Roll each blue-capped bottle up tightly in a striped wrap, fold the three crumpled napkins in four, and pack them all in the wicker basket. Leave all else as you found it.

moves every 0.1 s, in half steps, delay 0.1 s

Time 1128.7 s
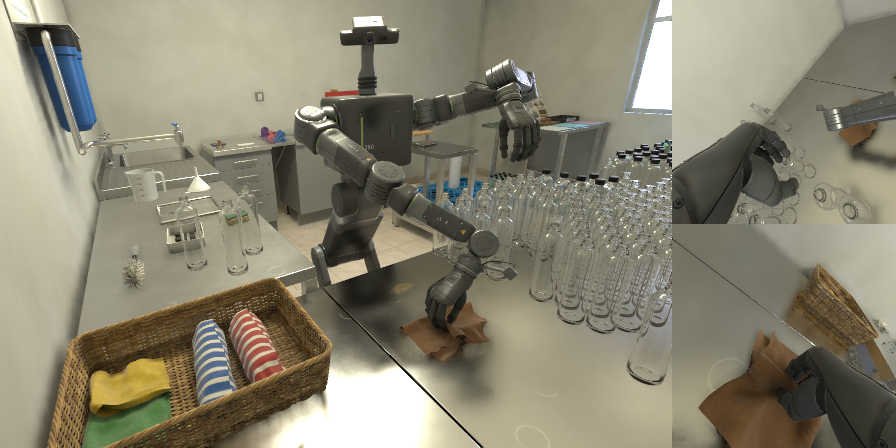C522 R564647433497600498410496456000t516545621i520557624m504558624r487556622l472557609e530568489 L614552487500600500484500599030t515476625i521431625m504431625r487430622l472428610e656514575

Rt503519491i500485494m500493497l500499500
Rl500499500
Rt503520490m500493497r500499500
Rl500499500
Rm500492497
hold
R496494501
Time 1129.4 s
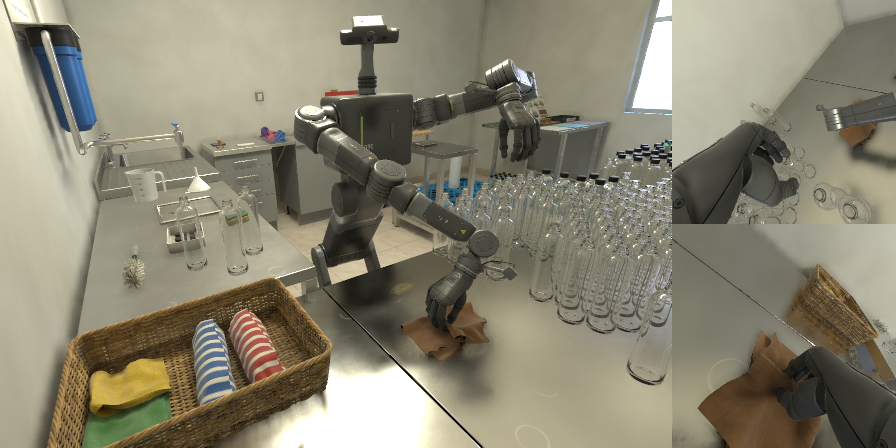C522 R564646433497600498410496456000t516545621i521557625m504558625r487554622l473556609e531568490 L614552487500600500484500599030t515476625i521431625m504431625r487430622l472428610e656514575

R496484503i499484494
R494472501502500498500r500499500l500499500
R492462502503500495500
R490452502503500493500t503520490
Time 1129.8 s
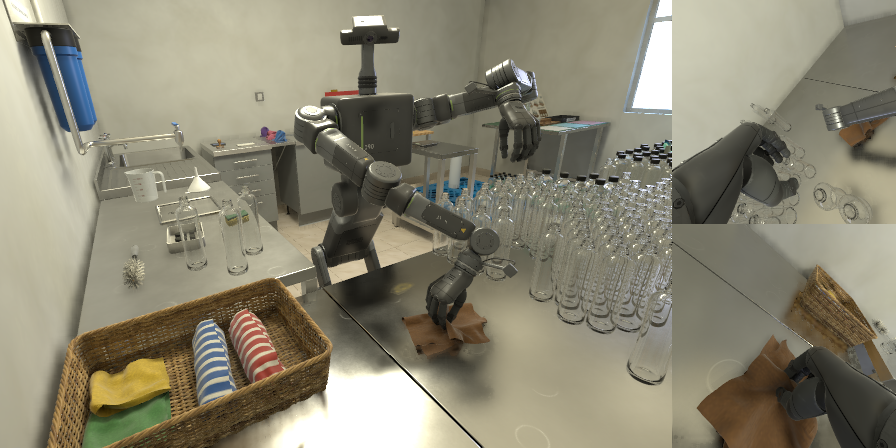C522 R564644433497600498410497456000t516546621i520557625m504555624r487553622l473555609e526567485 L614552487500600500484500599030t515476625i521431625m504431625r487430622l472428610e656514575

R491448504503500493500l500499500
R489446504503498495500i500484494m501494498r500499500e459474459
R489450506504498497500
R485450507504498497500t502521490i499483493
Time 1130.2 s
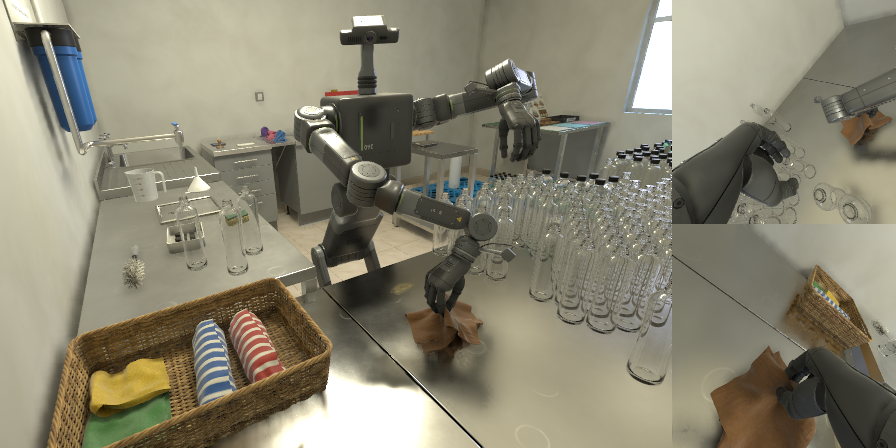C522 R562635434501600500411501455000t516546621i521557625m504555624r487552622l473554609e515564476 L614552487500600500484500599030t515476625i521431625m504431625r487430622l472428610e656514575

R483452507503498495500t502521490l500499500
R479450506501496496500r500499500
R477452509501494496500t502521489i498482493m500494497
R475452509502494498500
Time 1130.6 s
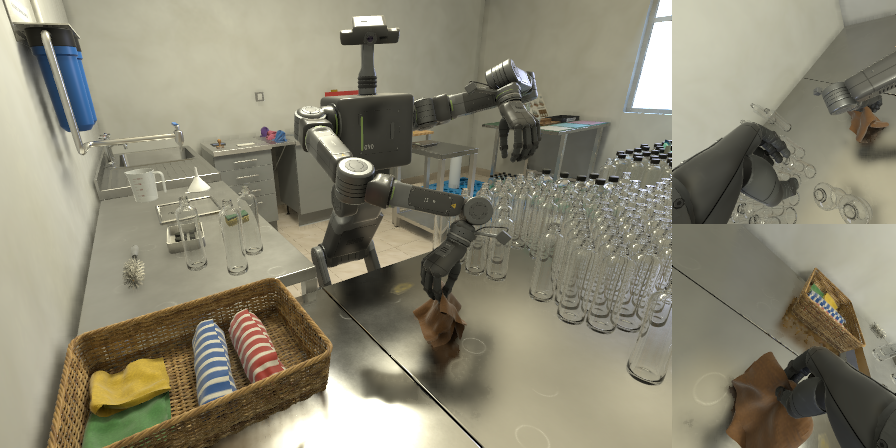C522 R560625435504600501411504454000t517546621i521557625m504554624r487552622l473553609e507560470 L614552487500600500484500599030t515476625i521431625m504431625r487430622l472428610e656514575

R475454509504494497500
R476456511502494498500t503522489m501494497r500499500l500499500e465470478
R472458512502494500500e465458478
R471460510502492500500e467454480
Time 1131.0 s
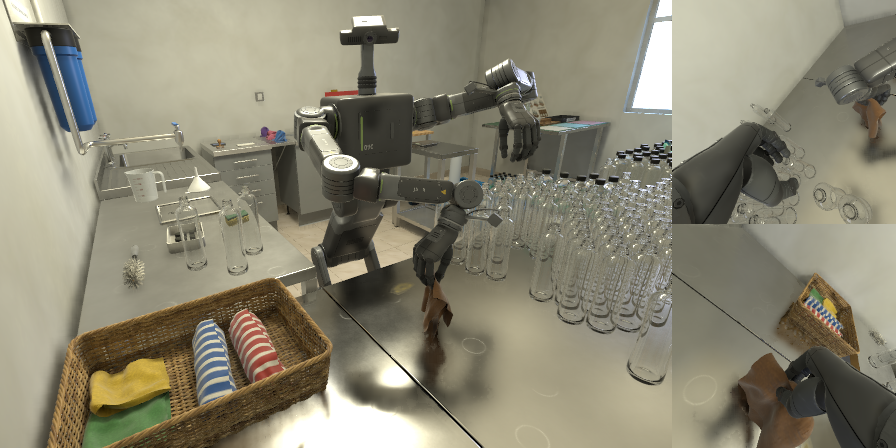C522 R555616437506600503414506450000t515546621i519557626m504554624r487551622l473553609e499556466 L614552487500600500484500599030t515476625i521431625m504431625r487430622l472428610e656514575

R475466509502494500500i500481492m501493497e468456484
R479474508500494500500e479466488
R483480507500496500500e486476493
Re489484496
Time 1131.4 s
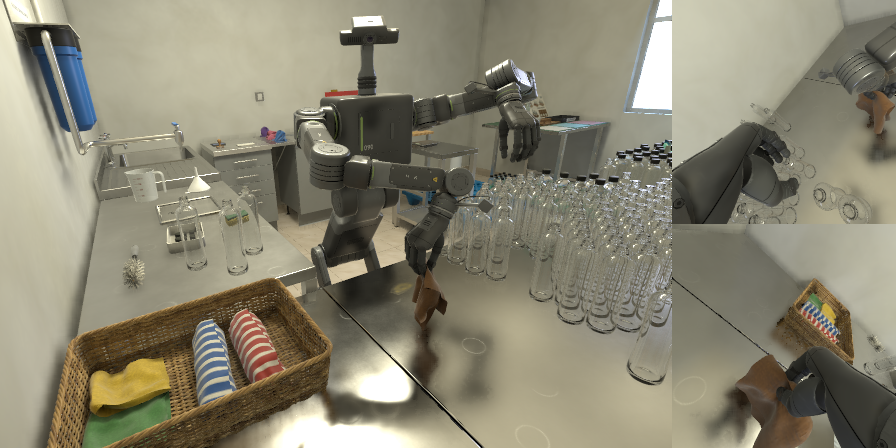C522 R551610439506600503416507446000t515547622i518558626m504554624r487550622l473552609e493548462 L614552487500600500484500599030t515476625i521431625m504431625r487430622l472428610e656515575

hold
R498498500
hold
hold
